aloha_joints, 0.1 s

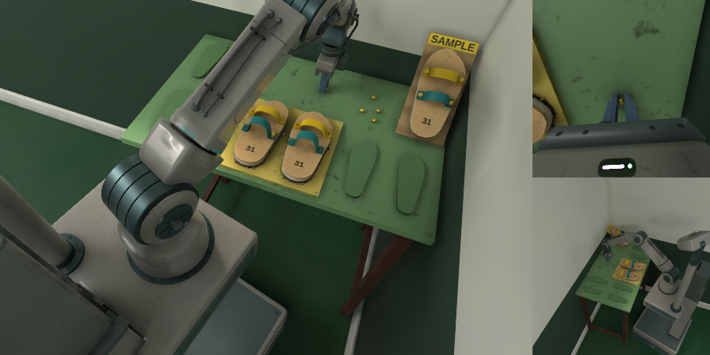R joints 12 56 20 73 -20 54 -91, 691 -7 15, 0 0 -100, 98 22 0, 11. Torso joints 479. Base. Camera -94 -294 700, 50 29 -82, 55 -84 3
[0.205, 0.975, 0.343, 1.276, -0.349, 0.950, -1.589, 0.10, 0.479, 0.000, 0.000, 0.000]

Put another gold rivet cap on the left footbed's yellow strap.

[0.209, 0.952, 0.347, 1.292, -0.346, 0.957, -1.587, 0.00, 0.480, 0.000, 0.000, 0.000]
